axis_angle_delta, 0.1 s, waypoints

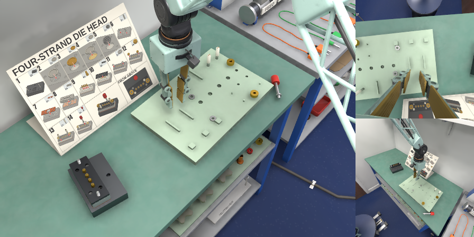R 860 -208 95, 0 2 -100, 22 98 2, 33. Camera 294 377 1041, 42 -44 -79, -72 -69 0

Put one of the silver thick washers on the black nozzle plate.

position: 0.4 -6.8 -1.3; rotation: -0.89 -0.07 -0.45 1.0
